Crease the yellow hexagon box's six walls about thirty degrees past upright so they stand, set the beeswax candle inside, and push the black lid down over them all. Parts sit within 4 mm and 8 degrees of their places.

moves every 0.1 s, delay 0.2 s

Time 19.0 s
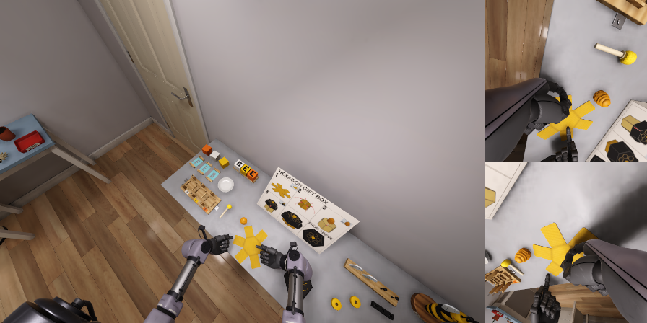C559 R517733261406503535503600499000t532578594i526609622m505540564r489538559l473536555e532657183 L487734272596517523517401504000t533422595i526391622m505460564r489463559l473464555e433653195

Li500498499
Ri500504498
L500500499
R501501501500498500500i501505498 L502499498500499500500i501495498
R501502502500497500500 L504498498500498500500
R501501502 L505499498500498500500i501495498
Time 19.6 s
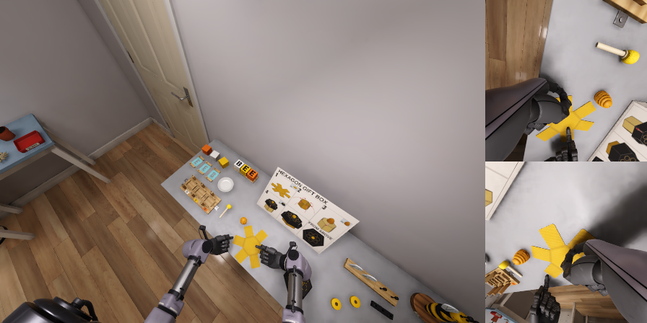C559 R517734261406503534503600499000t532578594i526606622m505540564r489538559l473536555e533657184 L487734272596517524517402504000t533422595i526393622m505460564r489463559l473464555e433653194

Ri501508497 L506500498i501495498
Ri501508497
Ri501509497 L505499498
Ri501510496 L505492498
R500500499i501511496 L505484497
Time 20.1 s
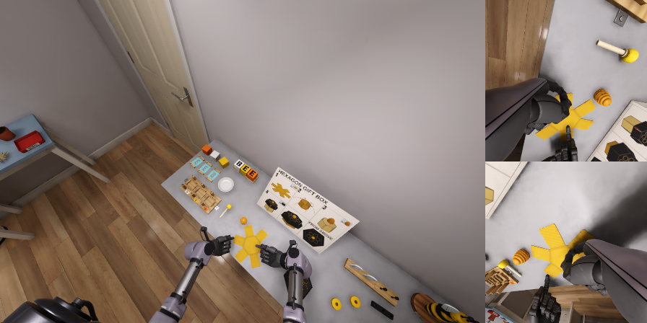C559 R517734262406504533503600499000t532578594i526606623m505540564r489538559l473536555e533657186 L489733272595518526518402504000t533422595i527389621m505460564r489463559l473464555e436652193

R500500499 L507478497500502497500
R500500499i501511495 L509476496500504495500
L508485497i500502501
Ri501511495 L505494498i500503501
Li500504501
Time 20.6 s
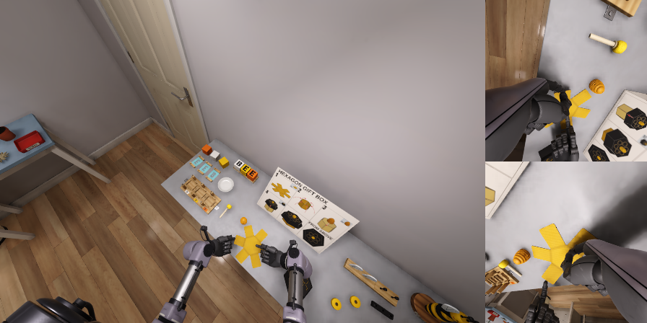C559 R518733262406504533504600499000t532578594i526608622m505540564r489538559l473536555e533657185 L492724270596515522515401503000t533422595i527384619m505460564r489463559l473464555e437650188

Ri501511495 Li500505502
Ri501511495
R500501500500499500500 L498500501i500503501
R502501501500498500500i501512495 L490500504500502502500i500504502
R503501502500497500500 L484506506500505503500
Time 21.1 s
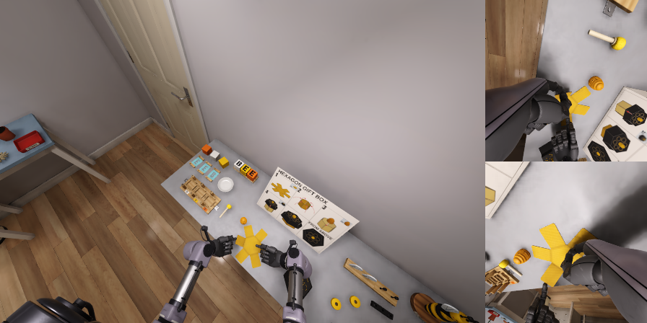C559 R517733262405503532503600499000t532578594i526609622m505540564r489538559l473536555e533657186 L492724270596514522514401504000t533422595i527389621m505460564r489463559l473464555e436650188

L485518505500510502500i500501501
Ri501512494 L491525503500514501500i500499500
L497520502500515500500i500498499
L503512500500514499500
L510506497500512498500
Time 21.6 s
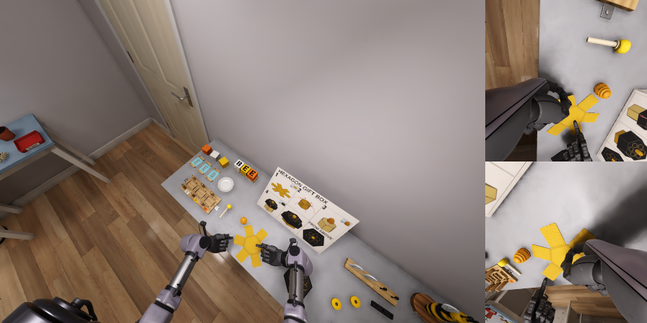C559 R518733262405503530503600499000t532578594i526609622m505540564r489538559l473536555e534657187 L486732271598517504517401500000t533422595i526391622m505460564r489463559l473464555e430654200

L513498496499510496500
Ri501512494 L514488497499510494500
Ri501513494 L514481498499511493500
L518479497498512491500
Ri501512495 L522485496498511490500
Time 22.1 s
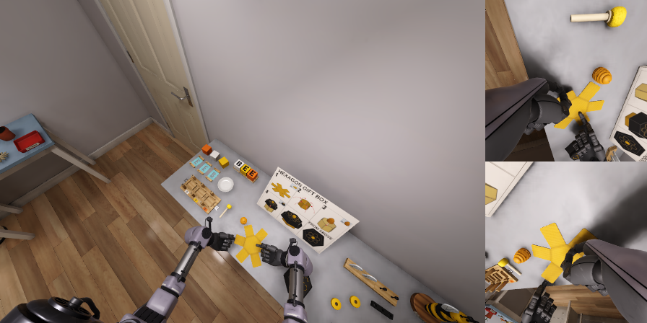C559 R518733262405503530503600499000t532578594i526609621m505540564r489538559l473536555e534657187 L493728269598508483508400499000t533422595i527389621m505460564r489463559l473464555e432656207

Ri501513494 L526497495498508490500
L525509495498505491500
L518517497498503494500i500501501
R501499499499501499500 L509520499499501497500
R502493498499506498500 L500516500
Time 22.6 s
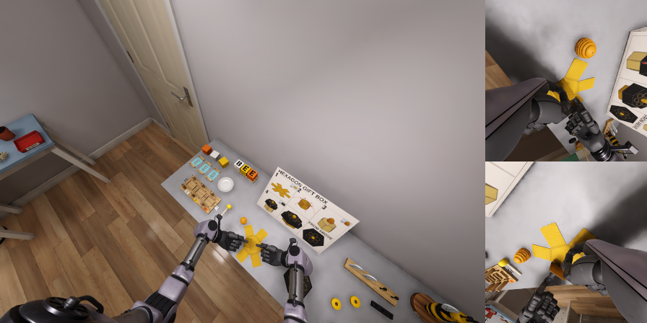C559 R518733262405503530503600499000t532578594i526610621m505540564r489538559l473536555e534657187 L504728266595492470492400502000t533422595i526390621m505460564r489463559l473464555e439657216

R509488494499511497500 L496509500
R523488488498515496500 L497504500i500499499
R536493485498516495500i500499501
R539500484497517495500i499491504 Li500498499
R532506486497518496500i499489505
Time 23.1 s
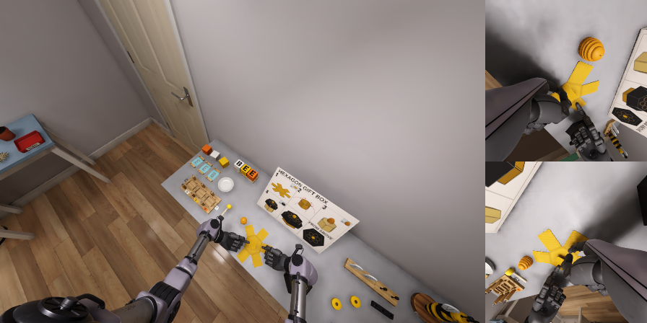C559 R527729259413510548509599495000t532578594i528622616m505540564r489538559l473536555e533656173 L504732266595491470491400502000t533422595i526392622m505460564r489463559l473464555e439657220

R517510493498518497500 Li500498499
R504511498498517497500i500496502 Li500498499
R496509501499517499500
R495505501500514500500
R494502502500508500500 L500501500i500498499
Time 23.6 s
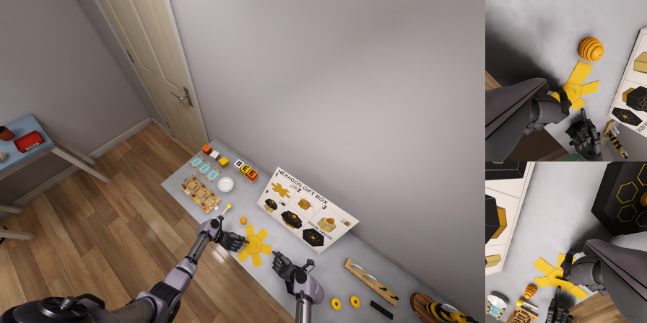C559 R536733257433517572512599487000t532578594i526610621m505540564r489538559l473536555e530654164 L504732267595491470492400502000t533422595i526390621m505460564r489463559l473464555e439657220

R494501502 L500502500
R495501502i500502499
R496498501
R496490501 Li500496499
R494481501501499501500
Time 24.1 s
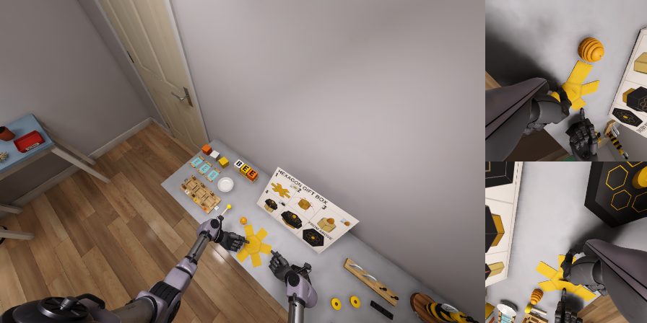C559 R535733257439518577511598487000t532578594i526610621m505540564r489538559l473536555e526654164 L504733267595491470492400502000t533422595i526392622m505460564r489463559l473464555e439657220

R491476502502497502500 L500499499
R490478502503496503500 Li501495498
R493488502i500497501
L501500500i501495498
Ri500498501
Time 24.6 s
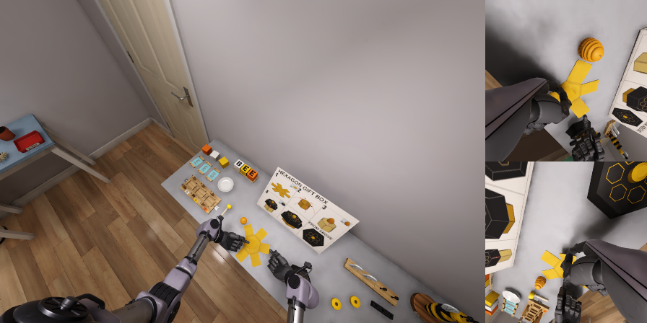C559 R531724258436515575510599489000t532578594i527611621m505540564r489538559l473536555e522652161 L504732266595492470492400502000t533422595i526391622m505460564r489463559l473464555e439657220

R501500500i500498501
hold
hold
R508500500499497499500 L500501501
R517501500497494498500 L500501503
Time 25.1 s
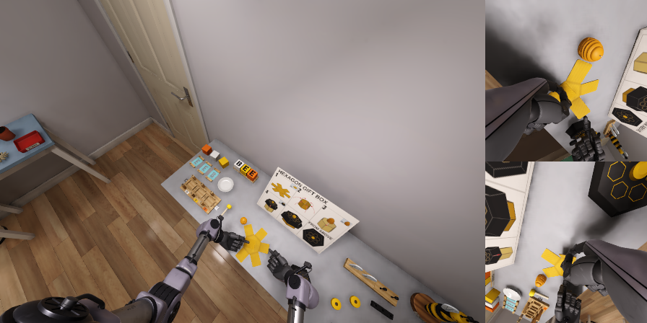C559 R531724258435514575509599490000t532578594i526610621m505540564r489538559l473536555e523652161 L504732267595491470492400502000t533422595i526390621m505460564r489463559l473464555e439657220

R519511499498490498500i500501500 L501500504
R513523499499486499500 Li501494498
R506524499500485500500
R500516500500486500500 L499501500
R493509501500487501500
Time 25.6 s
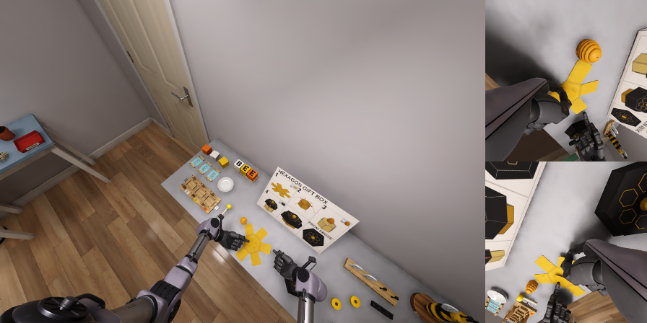C559 R537731257422517561513599490000t532578594i526610621m505540564r489538559l473536555e535656168 L504732268595491470492400502000t533422595i526390622m505460564r489463559l473464555e439657221

R488503504501489502500 Li501494497
R486493505503490504500
R487483505503489506500
R486479507503488508500
R481481509504488509500 Li501495498
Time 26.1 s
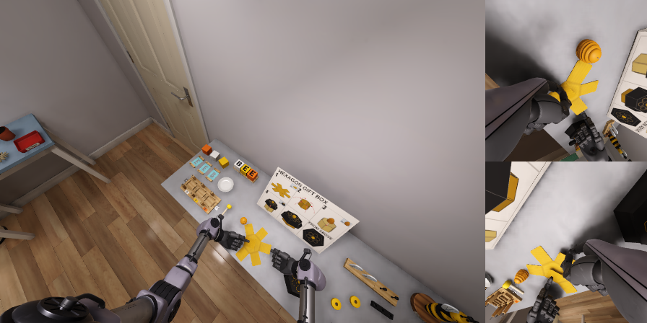C559 R531730258410510543509599496000t532578594i526611621m505540564r489538559l473536555e538657175 L504732268595491470491400502000t533422595i526390621m505460564r489463559l473464555e439657221

R476491510504491510500
R476504510503494510500
R481515508502496507500
R489521506501499504500i500500499
R495516502501500501500
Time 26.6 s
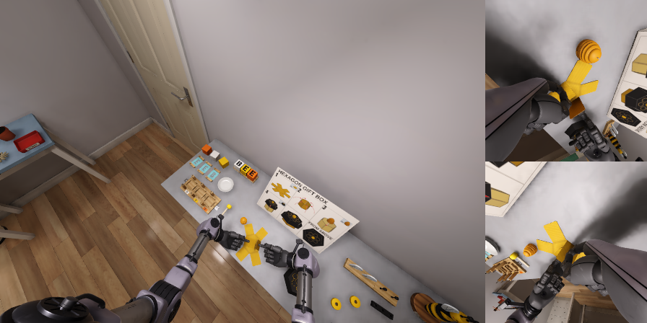C559 R520727263405493529493600502000t532578594i526610622m505540564r489538559l473536555e538657186 L504732268595491470491400502000t533422595i526390621m505460564r489463559l473464555e439657221

R499507500
Ri500501500
Ri500501500
hold
R504497500i500503499 L501499501
R509493500499501500500i500504499 L502498503500501500500
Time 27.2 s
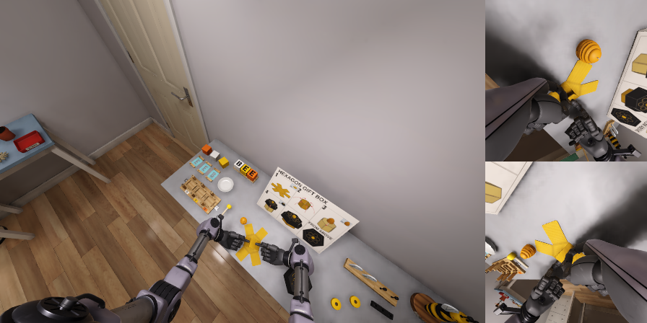C559 R519731263405491529492600503000t532578594i526607622m505540564r489538559l473536555e539657190 L504732268595491470491400502000t533422595i526390621m505460564r489463559l473464555e439657221

R513493498500502500500 L500495504
R513496497i500502499 L496493504
R509499497500500501500i500499500 L492493502i500498499
R505500499i500499500 L490495503i500499499
R500500497500505500500 L494497504500502500500i500503501
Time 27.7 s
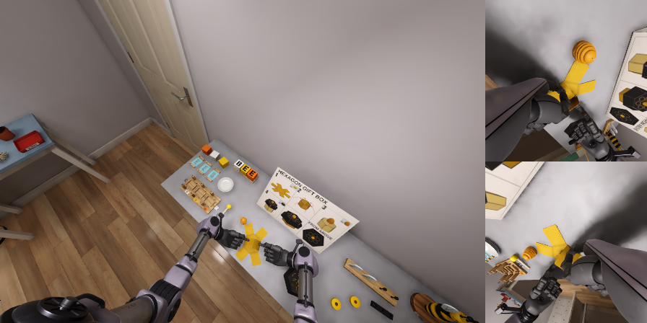C559 R524729262405492531492600503000t532578594i527611621m505540564r489538559l473536555e542657187 L503730269595491470492400502000t533422595i527385620m505460564r489463559l473464555e438657220

R497500492500512500500 L498499505500505500500i500505502
R495500489500514500500 L502500503
R495500491500514500500 L503500503
R495500492500513500500 L503500502
R495500492500512500500 L503500502
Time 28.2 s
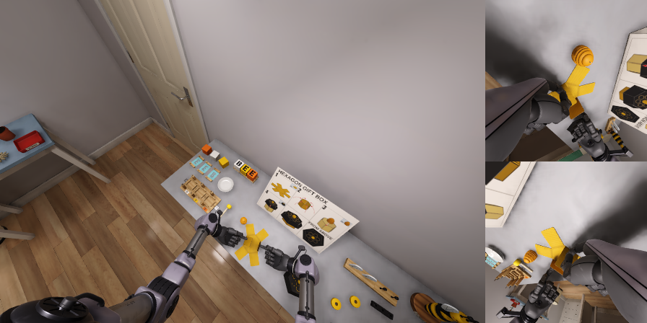C559 R524729260411492545493600504000t532578594i526610621m505540564r489538559l473536555e538657176 L502729271593491465492400503000t533422595i526389621m505460564r489463559l473464555e438657224

R494500490500508500500 L504500502
R493500489 L506500503
R492500489 L507500503
R491500489 L508500502
R490500490 L508500501
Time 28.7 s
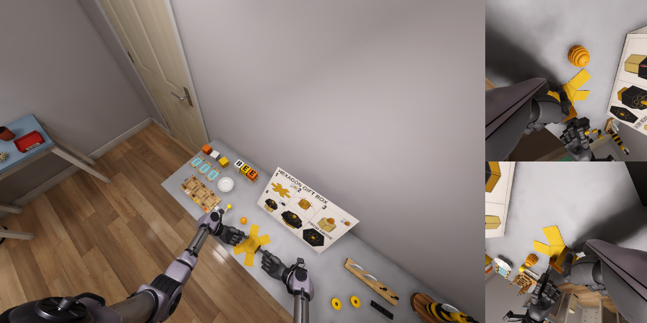C559 R521729255419492557494600505000t532578594i526610621m505540564r489538559l473536555e532655167 L504729272593491466492400503000t533422595i526390621m505460564r489463559l473464555e440657225

R489500491 L509500500
R491500494 L507500499
R493500494 L505500499
R496500491499500499500 L502496505500500502500
R498500486499500498500 L499492513501500503500
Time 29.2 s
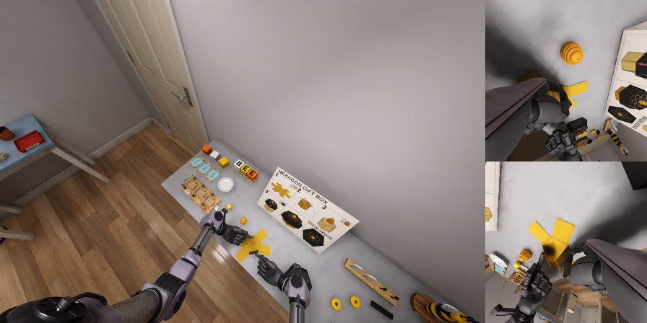C559 R516729250418492557493600505000t532578594i526610621m505540564r489538559l473536555e528654163 L508729272593491466492400503000t533422595i526390621m505460564r489463559l473464555e443657226

R499501488499500498500 L498493512501500503500
L499497505
hold
hold
hold
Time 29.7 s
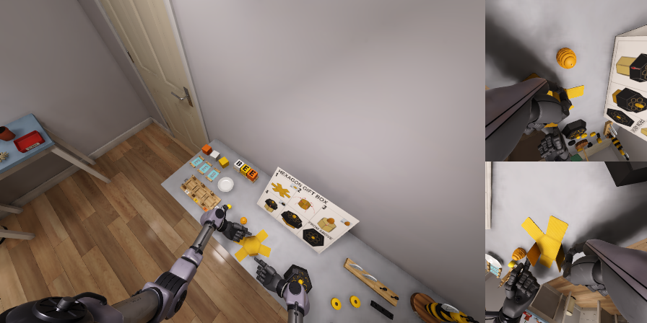C559 R515729246418495558496600503000t532578594i526610621m505540564r489538559l473536555e526653160 L508726276594495465496400502000t533422595i526390621m505460564r489463559l473464555e443657226

R503498496499499500500 L504482499500506500500
R507497493499498499500 L507466497500512500500
R511497493500497499500 L507473490500514499500
R514497495500496499500 L504490484500514499500
R517498498499496499500 L502503488500509500500
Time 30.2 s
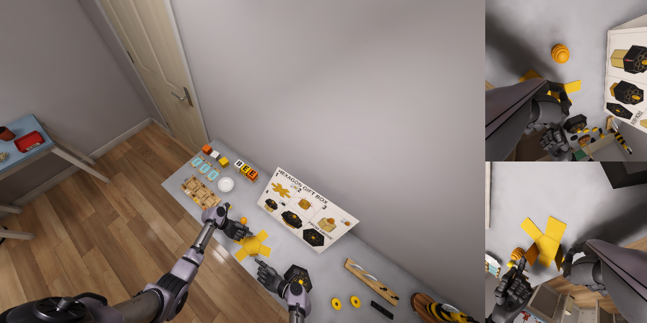C559 R517729244417496556497600502000t532578594i526610621m505540564r489538559l473536555e528653158 L510718275590495456496400502000t533422595i526390621m505460564r489463559l473464555e446657225

R519499502499497499500 L501508497
R519500506500498499500 L498506509
R518501508500498499500 L497501517
R516501512500498499500 L498495515
R514501514499497499500 L498491508i500497499
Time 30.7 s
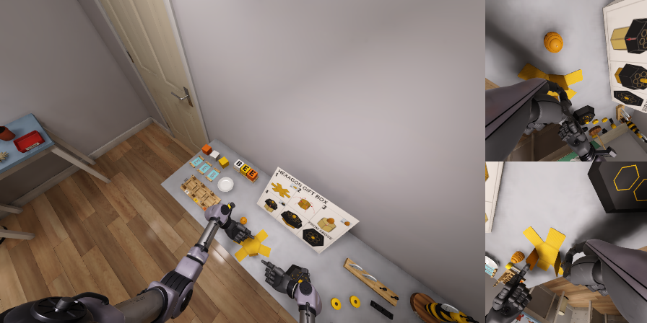C559 R526728244414498551498600501000t532578594i526610621m505540564r489538559l473536555e537654160 L510719273584495447496400503000t533422595i526392622m505460564r489463559l473464555e447656230

R511501516499497499500 L495493508500495501500i500499500
R508500519500498499500 L491498514500490503500
R503500520500498499500 L485502516501486504500
R498501519499497499500 L480504514501483504500
R492501515499497499500 L471509506501483505500
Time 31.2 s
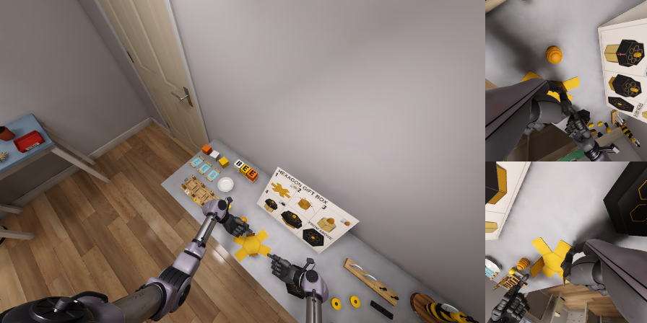C559 R532728253412499547500600501000t532578594i526610621m505540564r489538559l473536555e541656170 L507717280589498455499400502000t533422595i526389621m505460564r489463559l473464555e443657228

R486501511499497499500 L466513499501484505500
R484502507500497499500 L466517489501483505500
R484502505500498499500 L470519482501482505500
R486502504499498499500 L480518477501482505500
R487502505499497499500 L488516479501483505500
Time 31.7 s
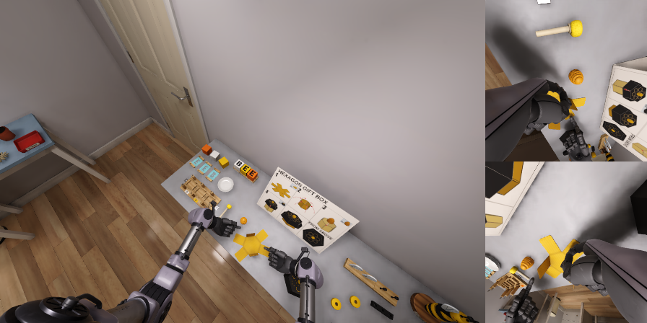C559 R526729259409501542501600500000t532578594i526610621m505540564r489538559l473536555e536657177 L491723282599507485508400501000t533422595i526390621m505460564r489463559l473464555e429656213

R488502506 L496512486501484504500
R489503504500498499500 L500510491500485504500
R490503503500498499500 L502507495500488503500
R492503504500498499500 L503506497501490503500
R495506503 L503507499
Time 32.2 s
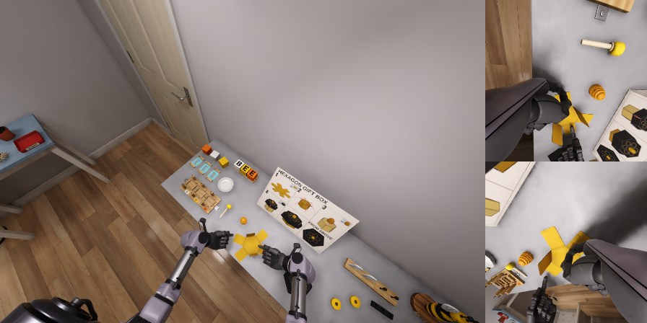C559 R519731261408503539503600499000t532578594i526610621m505540564r489538559l473536555e532657181 L487731274598515514515401503000t533422595i526390621m505460564r489463559l473464555e431654198

R498509500 L502508499500498501500
R500507500
L500502500
Ri500502500
Li500498499
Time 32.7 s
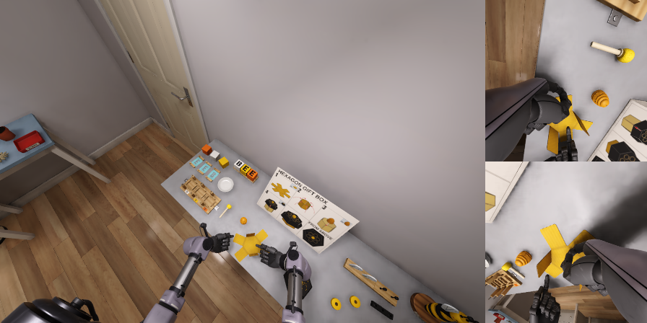C559 R518734262407503537503600499000t532578594i526607622m505540564r489538559l473536555e532657184 L488734274596517521517402503000t533422595i526391622m505460564r489463559l473464555e433653197

Ri500504499
R499501500 L502500499i500497498
L503500499i500496498
R499501500i501505498 L505500498
L505500498i500497499
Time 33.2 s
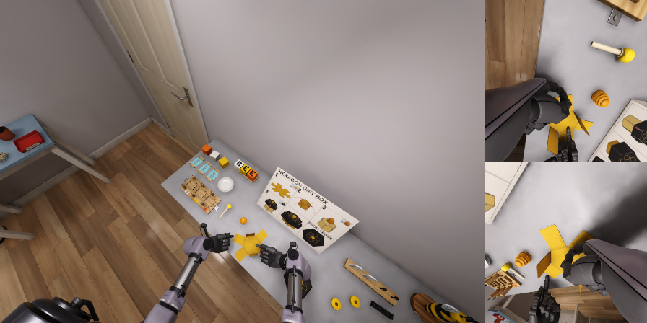C559 R518734262407504537504600499000t532578594i526607623m505540564r489538559l473536555e532657184 L488734274596518521517402503000t533422595i526391621m505460564r489463559l473464555e434653197

Ri501506497 L504500498
Ri501507497 L504499498
Ri501508497 L505492497
R500500499i501508497 L505484497499500498500i500498499
Ri501509497 L507477497500502497500
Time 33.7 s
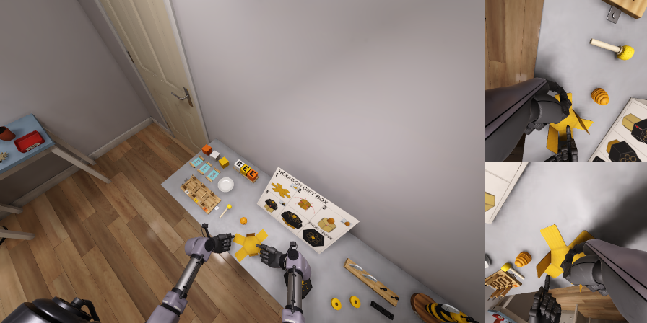C559 R518734262407504537504600499000t532578594i526607622m505540564r489538559l473536555e532657184 L490732273596518521518402503000t533422595i527387620m505460564r489463559l473464555e436653195

R499500500i501509496 L510476496500504496500i500501501
Ri501509496 L508484496500503496500i500501501
Ri501509496 Li500502501
Ri501509496 Li500505502
Li499505502
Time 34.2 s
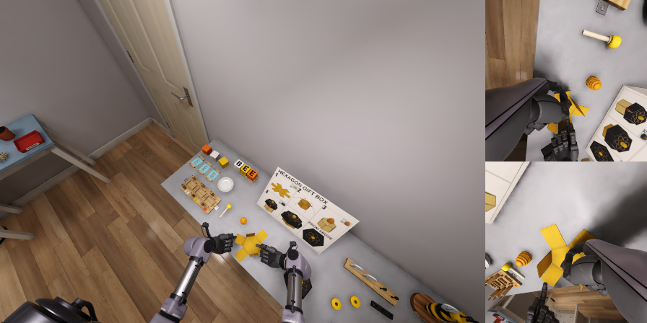C559 R517733262407504537504600499000t532578594i526608622m505540564r489538559l473536555e532657184 L493723272597515518515401502000t533422595i527386620m505460564r489463559l473464555e436652191

L501500500i499505502
R500501499500499501500i501509496 L498500501500501500500
L490500505499503502500
R501501500499498500500 L484506507499506503500
L485518506500511502500i500499500
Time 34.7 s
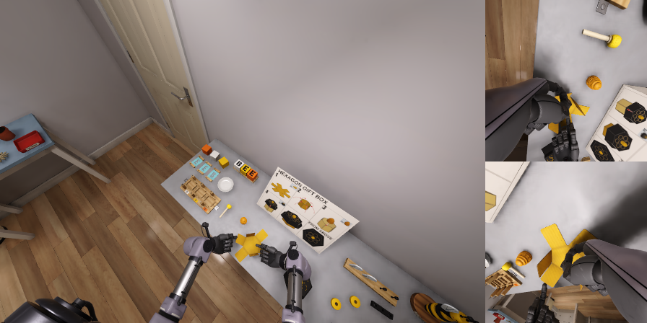C559 R517733262407503537503600499000t532578594i526609621m505540564r489538559l473536555e532657184 L491724272598516516516401503000t533422595i526391622m505460564r489463559l473464555e435652193

Ri501509497 L490525503500514500500
L497520502500515500500
L503512499500514500500
Ri501510496 L510506497500512498500
Ri501510495 L513498495499510496500
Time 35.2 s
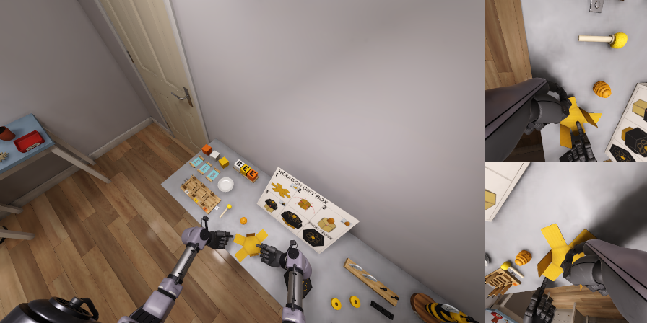C559 R518733262407504535503600499000t532578594i526609622m505540564r489538559l473536555e532657185 L487733273598517492517401499000t533422595i526390622m505460564r489463559l473464555e430656206

L513488496499510494500
Ri501511494 L513481497499511493500
Ri501510495 L517479496498512491500
L523485494497511490500
L526497493497508490500i500500499
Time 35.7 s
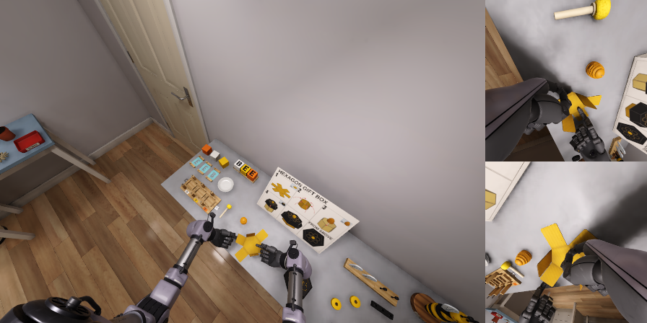C559 R517733262407504535503600499000t532578594i526610621m505540564r489538559l473536555e532657185 L495726270596505472505400499000t533422595i526390622m505460564r489463559l473464555e433657212

L524509493497504491500
L517518495498501494500
R501499498500502500500 L509520497
R501493498499506498500 L501515500500500500500i500501501
R508488494498511496500i501509496 L497509501
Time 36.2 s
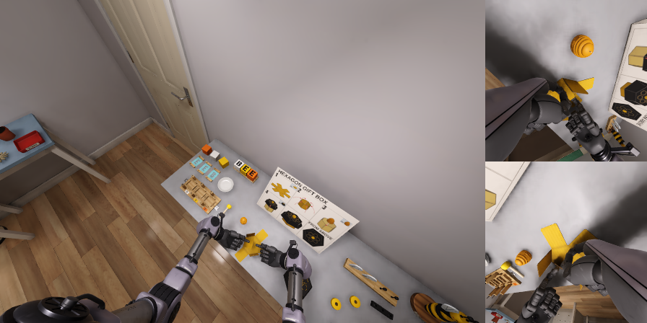C559 R517733262407503536503600499000t532578594i527611621m505540564r489538559l473536555e532657184 L505730267593491466491400503000t533422595i526391621m505460564r489463559l473464555e440657221

R522488487498515496500i501506497 L496504501
R535492482498516496500i499495502 Li500498499
R539499481497517495500i499491504 Li500497499
R532506485497518496500
R517511492497518497500 Li500497499
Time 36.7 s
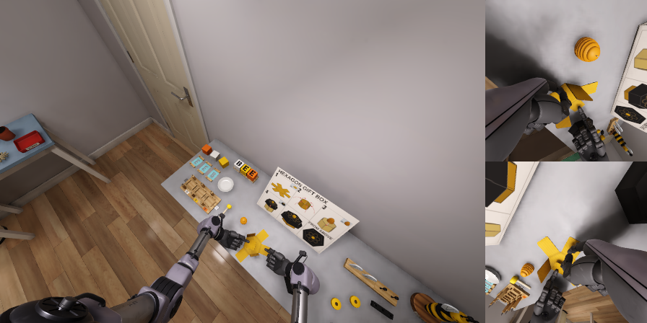C559 R533729256422514561511599491000t532578594i527613620m505540564r489538559l473536555e532655167 L504732267593491465492400503000t533422595i526391622m505460564r489463559l473464555e440657223

R504512498498517498500i500498501
R496509501499517499500
R494505502500514500500 L500501500
R494502502500508500500 L500502500
R495501502 L500502500
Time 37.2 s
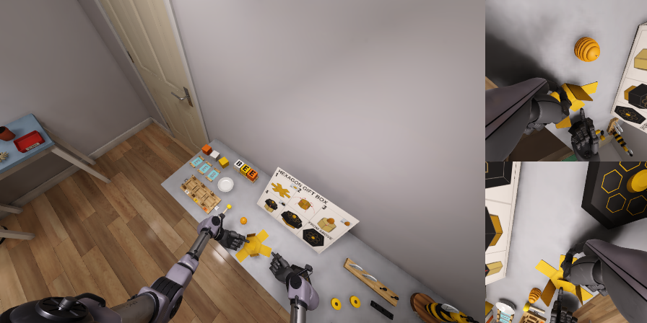C559 R535734256441517579510599486000t532578594i526609622m505540564r489538559l473536555e526653162 L504732267593491465492400503000t533422595i526390621m505460564r489463559l473464555e440657223

R495500502i500502499
R495497502 Li500496499
R494489502
R494482502501499501500 Li501495498
R491477503502497502500i500498501 L501500499
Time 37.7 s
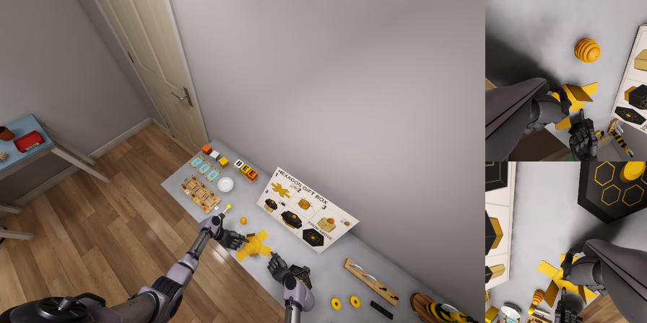C559 R533732256444518581511598486000t532578594i527613620m505540564r489538559l473536555e522652161 L504733268593492465492400502000t533422595i526392622m505460564r489463559l473464555e440657223

R490478503503496503500 L501499499
R492487502 Li501494498
Ri500496502 L500500499
hold
Li501495498
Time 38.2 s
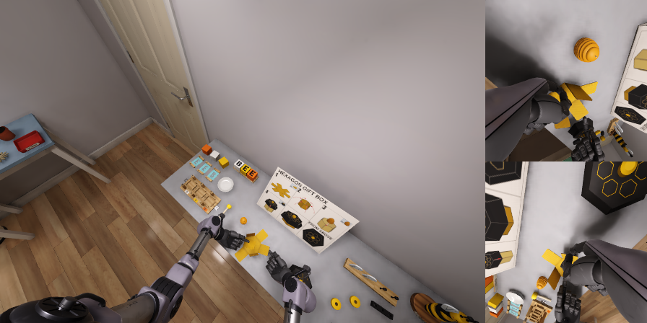C559 R530724257441515579509599488000t532578594i527611621m505540564r489538559l473536555e519651159 L504732268593492465492400502000t533422595i526390622m505460564r489463559l473464555e440657223

R501500500i500498501 Li501494497
R508500498499498500500
R516502495498496498500
R516511494498491498500i500501499 L500501500
R512523495499486499500
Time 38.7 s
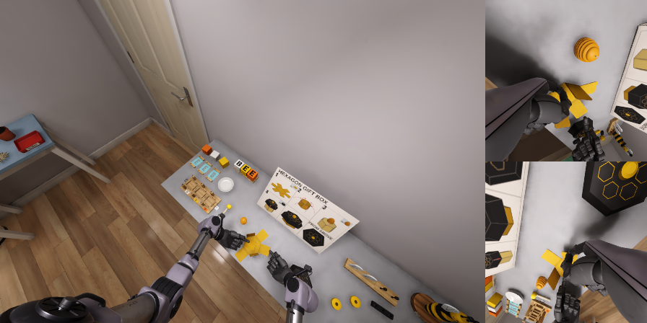C559 R533724256438516577510599487000t532578594i526608622m505540564r489538559l473536555e523652159 L504732268593492465492400502000t533422595i526390621m505460564r489463559l473464555e440657223

R507523498500485500500
R501516500500486500500
R493510502501487501500
R487503505502489503500
R486493506502489504500
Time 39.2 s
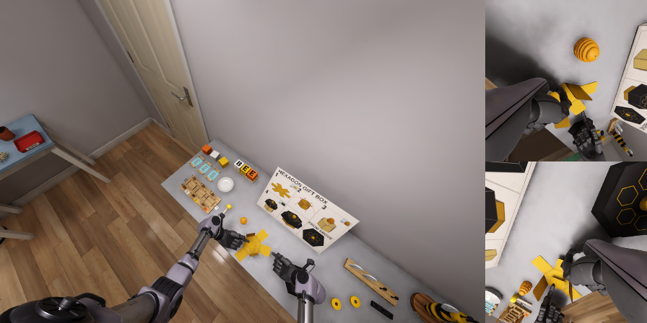C559 R535733255421516559513599491000t532578594i526610621m505540564r489538559l473536555e534655167 L504732268593492465492400503000t533422595i526390621m505460564r489463559l473464555e440657223

R489483506503489505500
R487479508504489507500
R482481509505488509500
R477491512505490510500
R476503513504493510500
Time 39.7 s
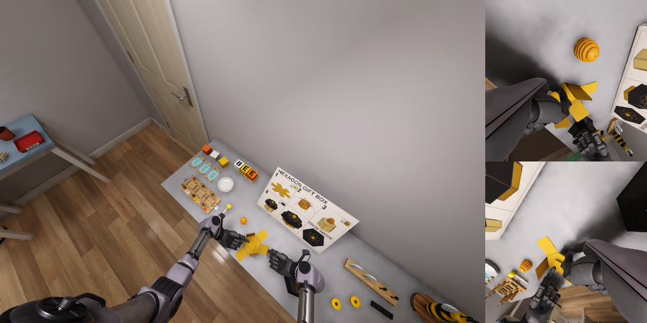C559 R526725258410503543503600499000t532578594i526610621m505540564r489538559l473536555e536656173 L504732268593491465492400503000t533422595i526390621m505460564r489463559l473464555e440657223

R482515509502497507500
R489521506501499503500
R496517502501500501500
Ri500501500
hold
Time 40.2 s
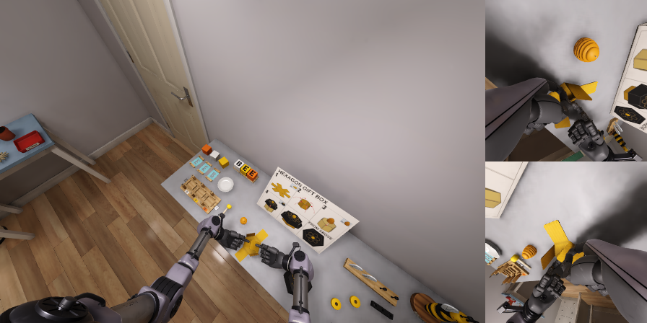C559 R518731262407491537492600504000t532578594i526609622m505540564r489538559l473536555e537657185 L504732268593491465492400503000t533422595i526390621m505460564r489463559l473464555e440657223

hold
R505496498i500503499 L501499499
R510493497499499500500i500504499 L501497499
R513494495 L499495500
R512497496i500501500 L495493502
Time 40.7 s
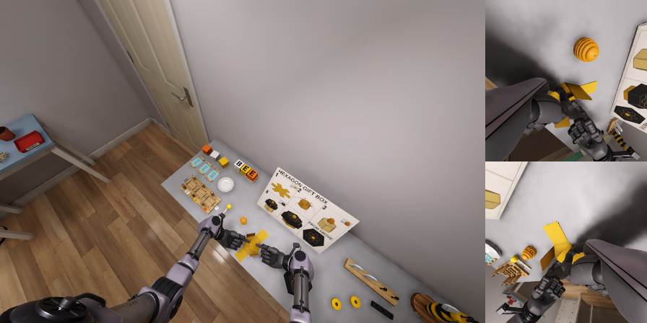C559 R520730261407491536492600503000t532578594i526610621m505540564r489538559l473536555e538657184 L504732267593492465492400502000t533422595i527388620m505460564r489463559l473464555e440657222

R508499496i500499500 L491493504
R504500498501501500500 L491495504i500502501
R499500496501508500500 L495497504i500504502
R495500491500514500500 L500500504i500504502
R492500486499516500500 L505501504i500503501
